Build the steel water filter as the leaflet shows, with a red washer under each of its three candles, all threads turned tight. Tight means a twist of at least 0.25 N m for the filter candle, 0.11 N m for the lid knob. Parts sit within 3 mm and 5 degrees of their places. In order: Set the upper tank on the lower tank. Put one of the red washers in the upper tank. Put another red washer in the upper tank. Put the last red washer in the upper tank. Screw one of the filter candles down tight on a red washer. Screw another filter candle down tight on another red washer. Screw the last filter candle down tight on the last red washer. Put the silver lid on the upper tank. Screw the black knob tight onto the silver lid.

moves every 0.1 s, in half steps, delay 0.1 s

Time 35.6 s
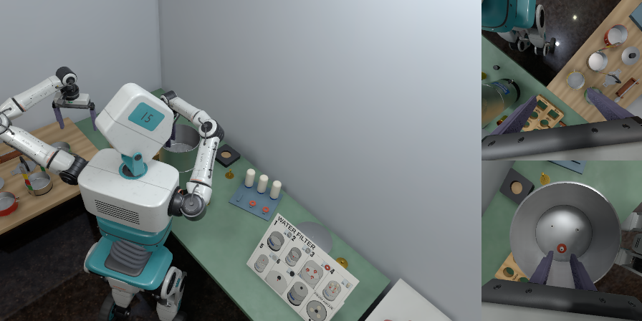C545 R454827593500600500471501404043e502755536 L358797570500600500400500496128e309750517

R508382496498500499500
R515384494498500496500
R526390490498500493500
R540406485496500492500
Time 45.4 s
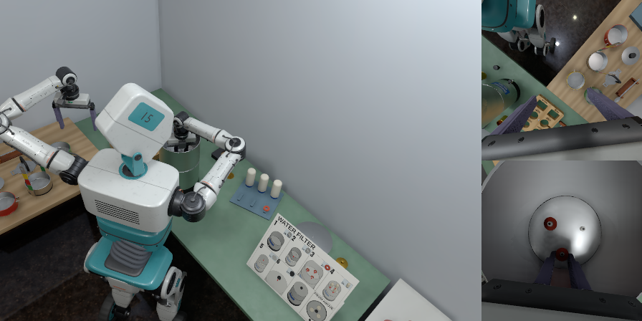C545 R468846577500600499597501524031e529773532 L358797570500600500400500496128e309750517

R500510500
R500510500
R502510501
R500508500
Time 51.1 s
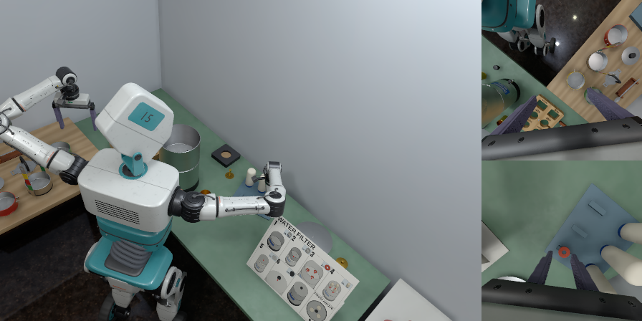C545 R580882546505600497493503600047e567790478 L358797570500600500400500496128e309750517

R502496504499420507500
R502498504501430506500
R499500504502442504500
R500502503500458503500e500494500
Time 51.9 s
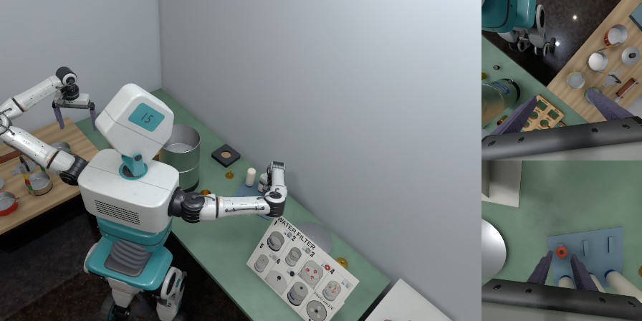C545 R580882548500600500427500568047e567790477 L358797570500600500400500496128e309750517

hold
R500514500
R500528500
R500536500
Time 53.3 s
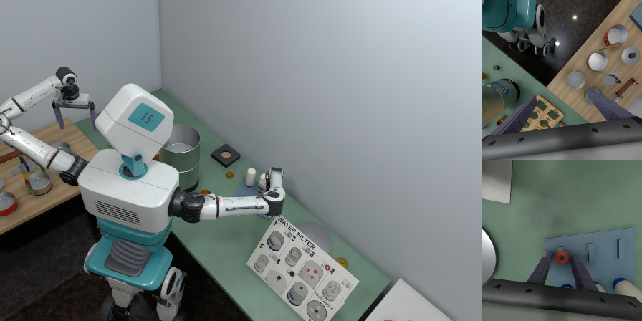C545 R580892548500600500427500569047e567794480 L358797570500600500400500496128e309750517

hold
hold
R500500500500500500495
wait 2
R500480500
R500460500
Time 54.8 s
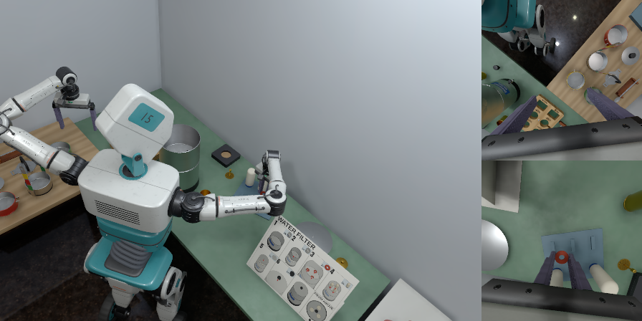C545 R571865552500600500427500569032e568787477 L358797570500600500400500496128e309750517

R420422537e492472537
R419424538e488474544
R416426538e484470549
R415428540500502500500e481472554
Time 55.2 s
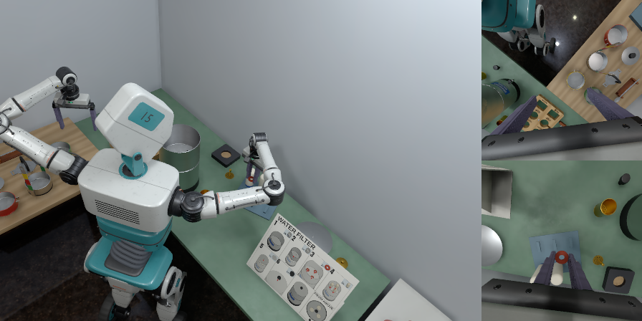C545 R553848561500600500428500569032e566781485 L358797570500600500400500496128e309750518

R415430540e477472555
R414432542e470468561
R413432543
R411434542499502502500
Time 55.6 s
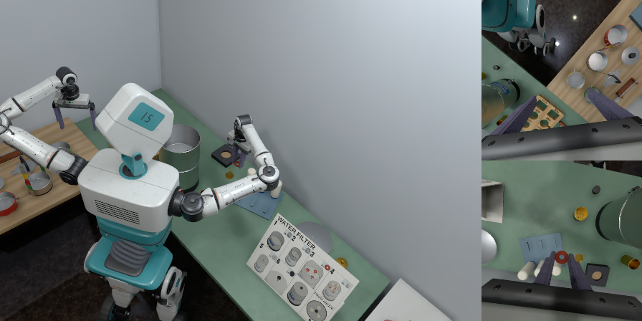C545 R535833569501600500429501570032e561774497 L358797570500600500400500496128e309750517

R409436541
R408440542502502501500
R409442545
R406446545
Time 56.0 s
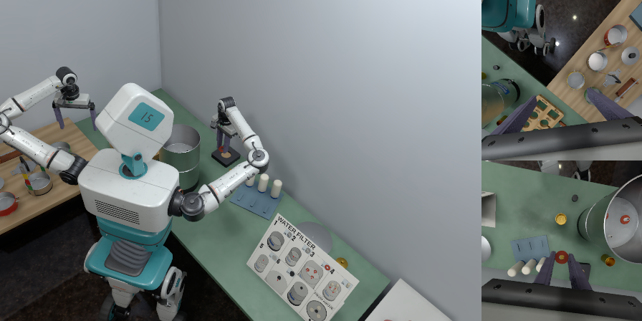C545 R515819579500600500430500571032e550767512 L358797570500600500400500496128e309750517

R403452546500502500500
R402460547e414466554
R402470547
R403484546503502500500
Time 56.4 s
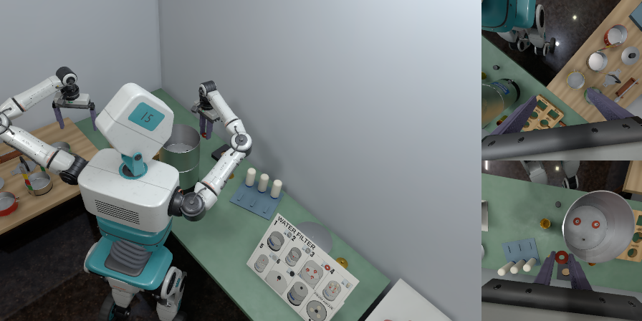C545 R493809589500600499430501572032e533760525 L358797570500600500400500496128e309750517

R418508540
R437530532
R457558522
R472580513
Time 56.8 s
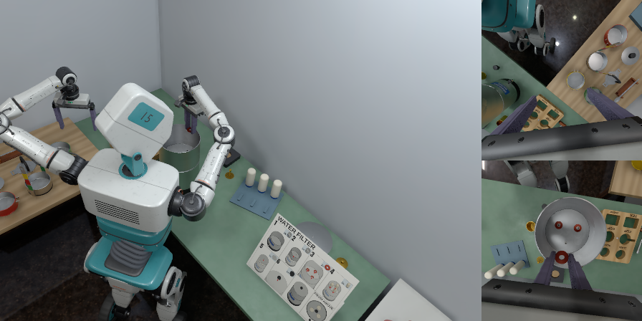C545 R477812597501600500431501572032e516760534 L358797570500600500400500496128e309750517

R487598507
R496606502
R500596500
R500580500
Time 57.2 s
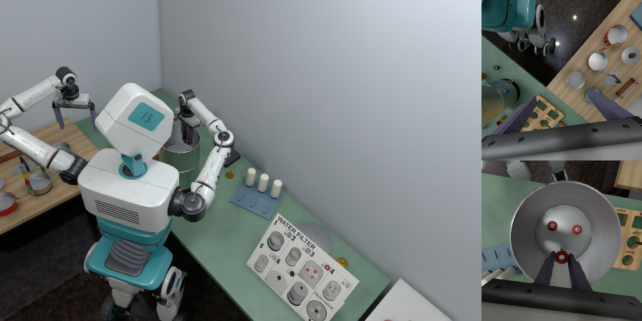C545 R474833598500600500431500572032e516769537 L358797570500600500400500496128e309750517

R500558500
R500538500
R501518498
R501506498
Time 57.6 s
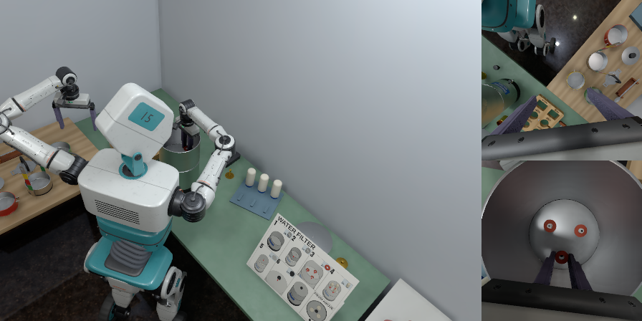C545 R474845598500600500431500572032e518776537 L358797570500600500400500496128e309750517

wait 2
R502502501
R502504501
R502506501
R500508500
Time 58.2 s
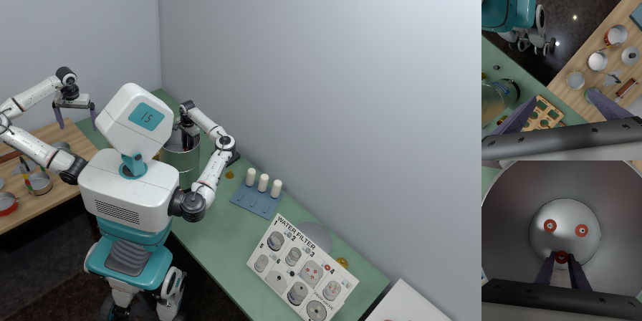C545 R474846598500600500431500572032e518777537 L358797570500600500400500496128e309750517

R500510500
R500510500
R500510500
R500510500
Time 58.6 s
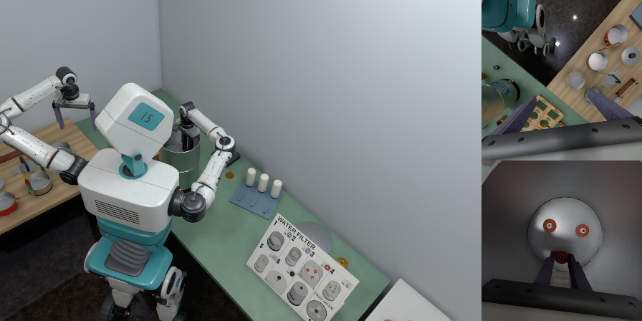C545 R474848598500600500431500572032e518778537 L358797570500600500400500496128e309750517

R500510500
R500510500
R500510500
R500510500
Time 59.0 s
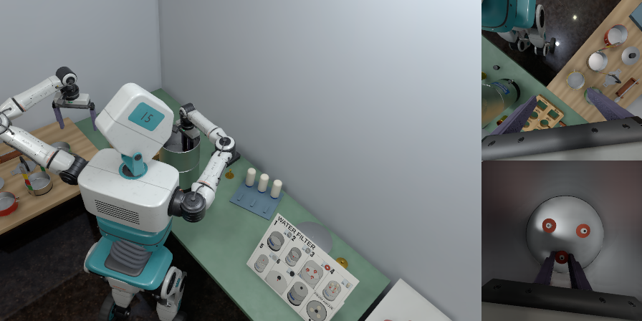C545 R474850598500600500431500572032e518779537 L358797570500600500400500496128e309750517

R500508500
hold
R500504500499500502500
hold
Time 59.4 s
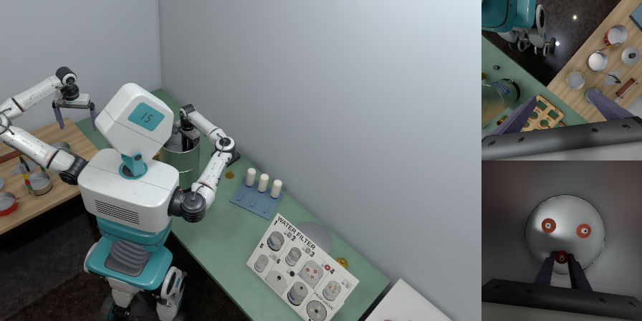C545 R474851598500600500431500572032e519779537 L358797570500600500400500496128e309750517

hold
R500500500
hold
hold
hold
R500500500500500500511
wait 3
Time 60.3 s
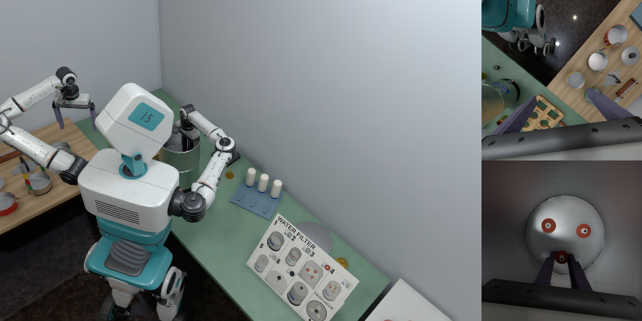C545 R474851598500600500431500572032e519779537 L358797570500600500400500496128e309750517

hold
hold
R500494500
R500480500
R500456500
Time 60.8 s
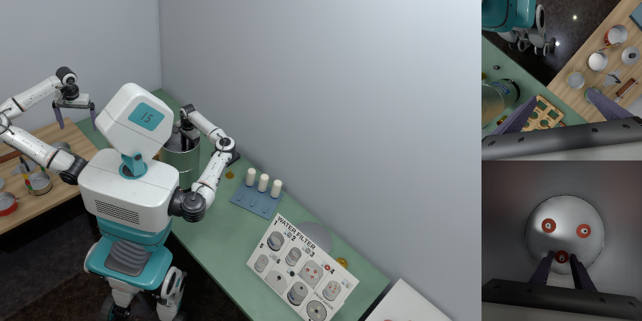C545 R474851598500600500431500572043e519779537 L358797570500600500400500496128e309750517

R500430500
R502408501
R500396500
R506398499
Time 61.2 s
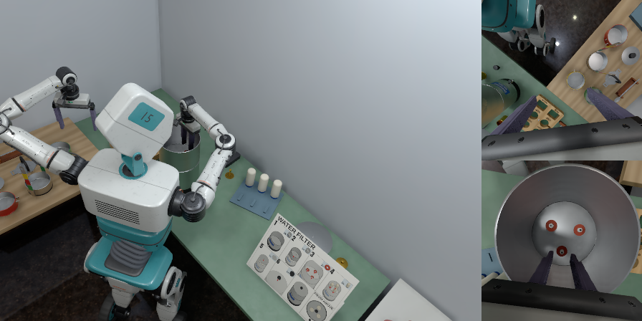C545 R474836598500600500431500572043e518772537 L358797570500600500400500496128e309750517

R517410498500502500500
R534426496500506500500
R559440493500510500500
R584456490500512500503
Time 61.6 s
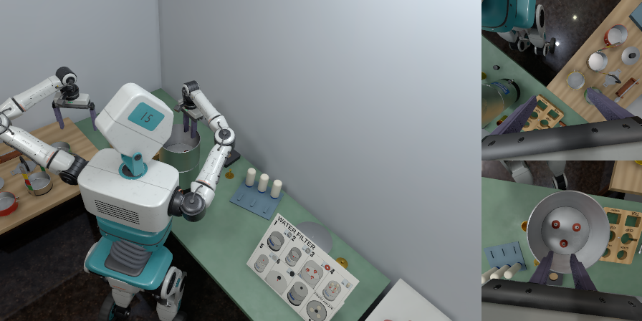C545 R478816598499600500432500574043e517763535 L358797570500600500400500496128e309750517

R601472488500516500500
R611490485498518499509
R615504486498518499500
R614516488500518500507
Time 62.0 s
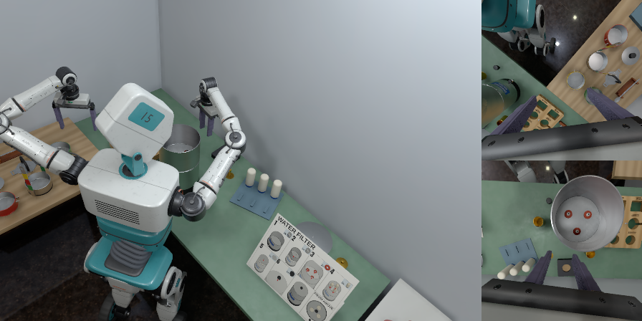C545 R499810595499600500441500581052e529761528 L358797570500600500400500496128e309750517

R612524487500518500500
R610532487498518499503
R607540487498518499500
R604548488501516498500e540518468
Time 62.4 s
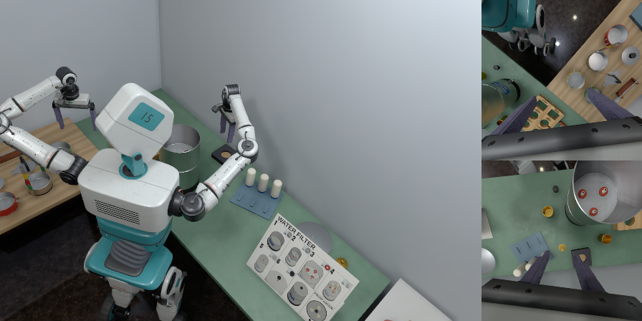C545 R524814592499600500453500588062e541765521 L358797570500600500400500496128e309750517

R601556488501516498500
R593562489500516500500
R586574491500514500500
R576584491500512497500
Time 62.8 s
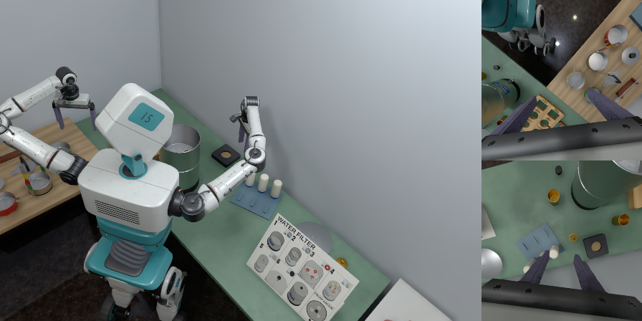C545 R546826589499600500464500593062e548770515 L358797570500600500400500496128e309750517

R556590493500508497500
R537592496500506500500
R517584498
R506568499
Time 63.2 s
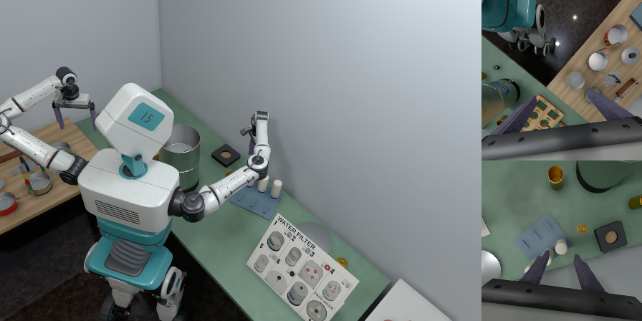C545 R558846588499600499471500596062e551779514 L358797570500600500400500496128e309750517

R500550500
R498532499
R499514502
hold
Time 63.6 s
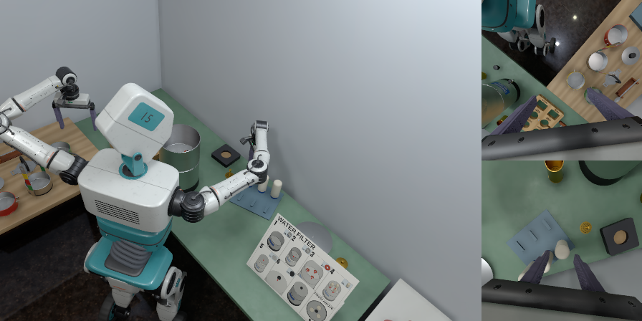C545 R559857588499600500471500596062e552785513 L358797570500600500400500496128e309750517

hold
hold
R500518500
R500538500501500498500
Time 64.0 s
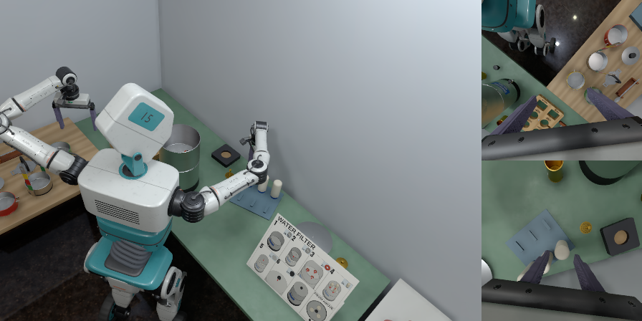C545 R559858588500600500471500596062e552785514 L358797570500600500400500496128e309750517

R500550500
R501552498
R502544501
R502532501
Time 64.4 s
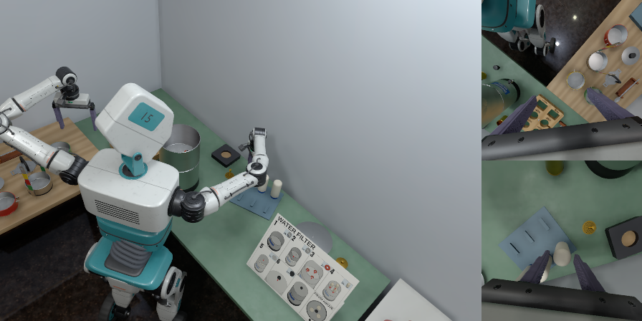C545 R559869588500600500471500596062e551789514 L358797570500600500400500496128e309750517

R499516502
hold
R500500500
R500500500500500500476
hold
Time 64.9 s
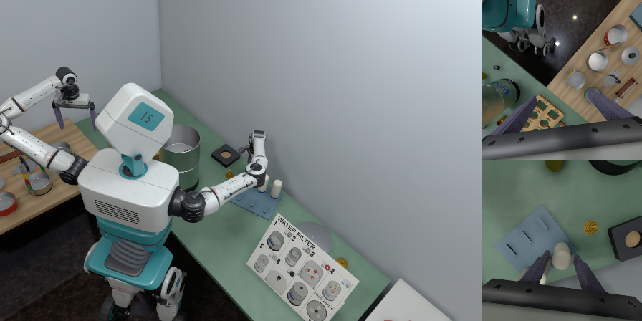C545 R559872588500600500471500596062e551791514 L358797570500600500400500496128e309750517

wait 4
R500500500500500500492
hold
hold
R500480500
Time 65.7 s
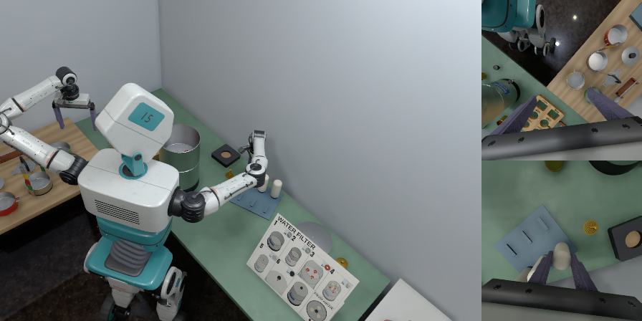C545 R559872588500600500471500596044e551791514 L358797570500600500400500496128e309750517

R500458500
R500434500
R496418499500498500500
R484408500500492500500
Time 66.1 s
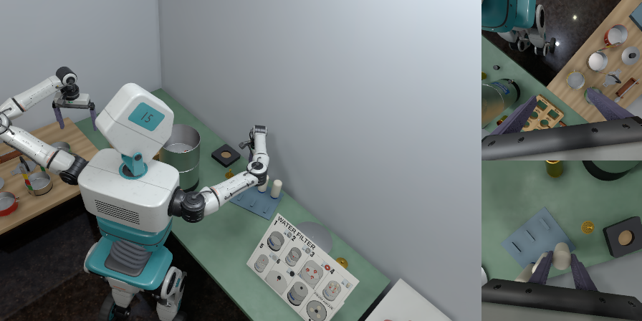C545 R559862588500600500471500596044e552788514 L358797570500600500400500496128e309750517

R470404502500484500500
R454400507500474500500e491448505
R440398509499468502500
R431400507499464502500
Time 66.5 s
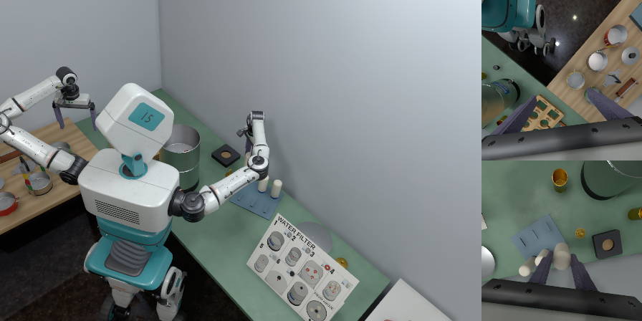C545 R551840589500600501457500590044e551778513 L358797570500600500400500496128e309750517

R428402507500462500500
R427404509500460500500
R421408509500458500500
R419412510500456500500
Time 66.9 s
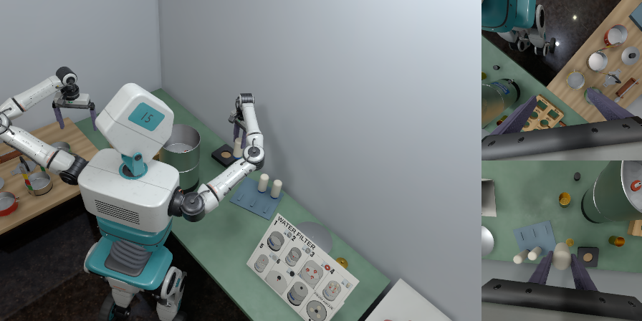C545 R535819591500600500432500574044e546768517 L358797570500600500400500496128e309750517

R416414510500456500500
R413416510500454500500
R410420511500452500500e432450528
R405426511500448500500e425448525
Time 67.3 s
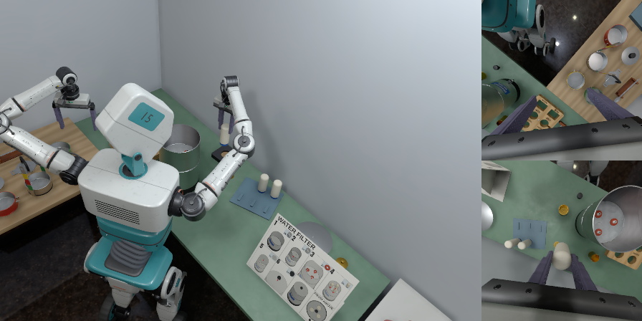C545 R517800593500600500411500546044e535759523 L358797570500600500400500496128e309750517

R402432512500446500500e418458527
R399448512500444500500e415472527
R396464512500444500500e415482524
R405490511500450500500e430494521
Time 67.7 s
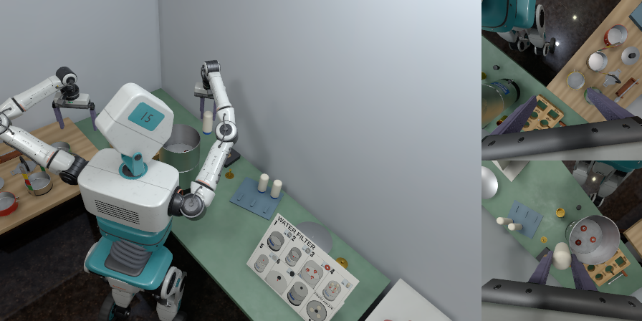C545 R495787595500600500400500506044e518750529 L358797570500600500400500496128e309750518

R419516510500456500500e455506515
R437550509502464501500e488522516
R448578508502472501500e509534515
R466598504499482502500
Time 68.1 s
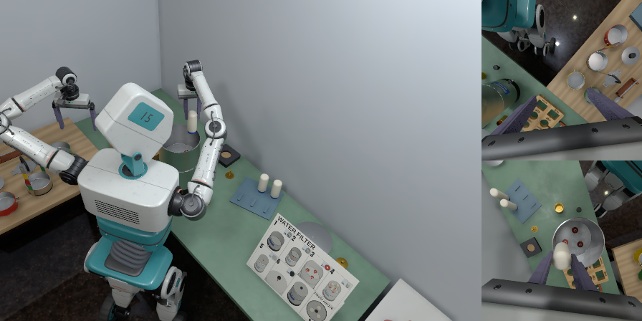C545 R478794597500600500403500475044e507751533 L358797570500600500400500496128e309750518

R480606502499490502500
R492600501
R497584500
R500560500
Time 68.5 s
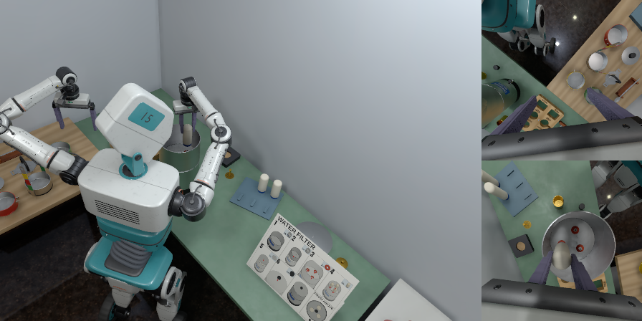C545 R474816598500600500405500468044e513761535 L358797570500600500400500496128e309750517

R500538500
R500518500
hold
R501498498
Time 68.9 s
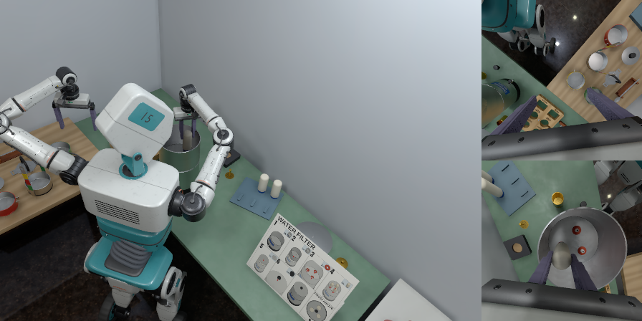C545 R474823598500600500405500468044e515766536 L358797570500600500400500496128e309750517

hold
hold
R501502498500498500500
R501504498
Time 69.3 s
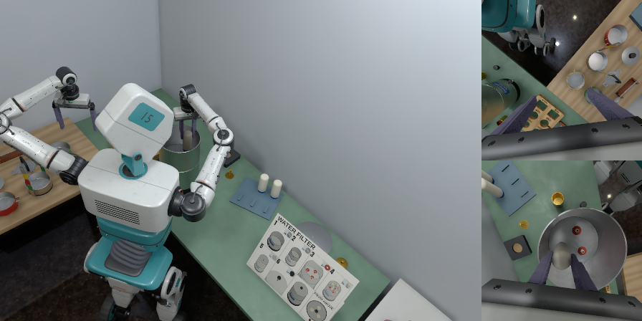C545 R474823598500600500405500468044e516766536 L358797570500600500400500496128e309750517

R501508498
R500508500
R500510500
R500510500
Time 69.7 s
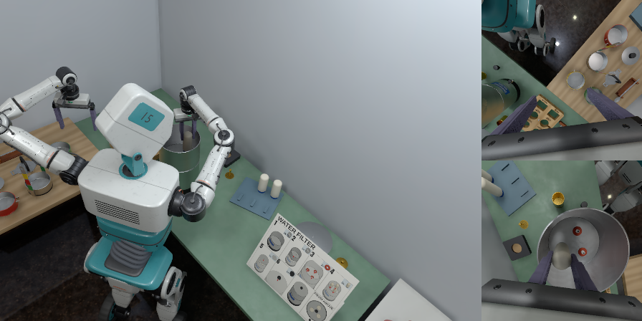C545 R474825598500600500405500468044e516767536 L358797570500600500400500496128e309750517

R500508500
R500508500
R500500500
hold
hold
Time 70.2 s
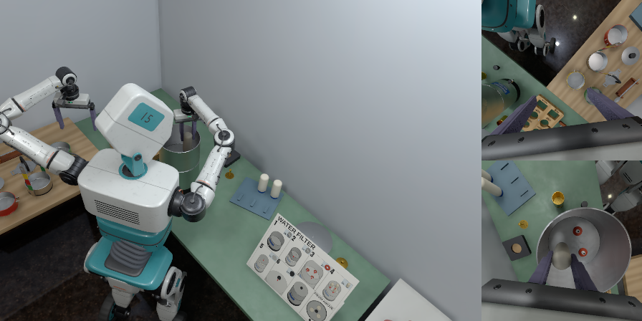C545 R474826597500600500405500468044e517767536 L358797570500600500400500496128e309750517

hold
hold
hold
hold
R499498504
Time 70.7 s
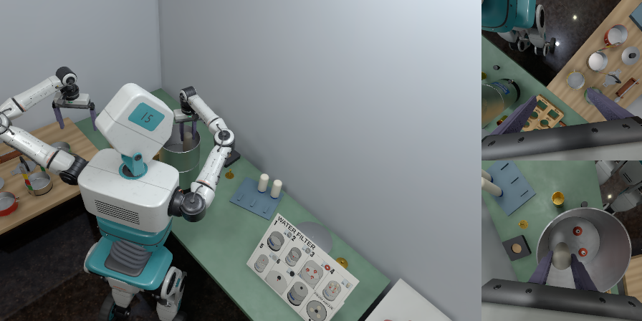C545 R474826598500600500405500468044e517767536 L358797570500600500400500496128e309750517

R498498506
R498500506501500498500
R499504502
R499506502
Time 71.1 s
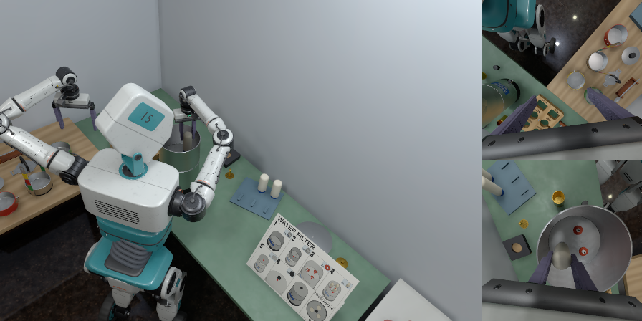C545 R474826598500600500405500468044e515767536 L358797570500600500400500496128e309750517

R499510502
R499508502
R500506500
R499498502
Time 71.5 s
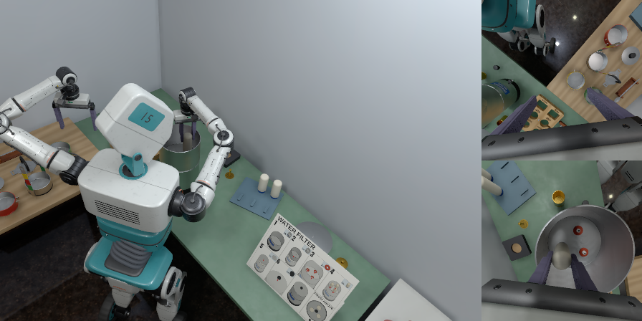C545 R474828598500600500405501468044e516768536 L358797570500600500400500496128e309750517

hold
hold
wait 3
R499498504500546500500
R500500503502590501500
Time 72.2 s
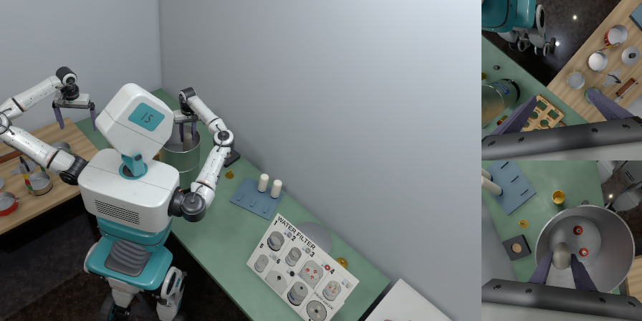C545 R474828598500600500405501468044e516768536 L358797570500600500400500496128e309750517

R500500503502606501500
R500500503502606501500
R500500503502608501500
R502500504502608501500
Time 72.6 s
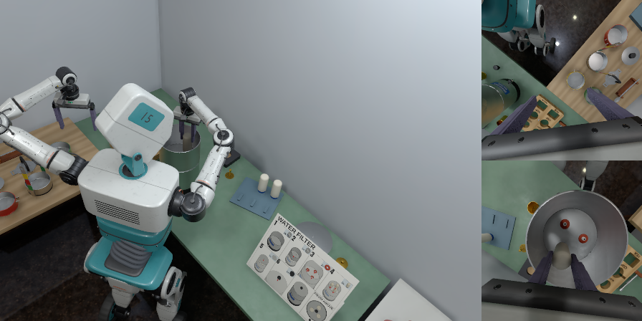C545 R474828598501600500408500538044e516767536 L358797570500600500400500496128e309750517

R502500504502606501500
R502500504502606501500
R503500502502608501500e502484494
R503500502503608500500
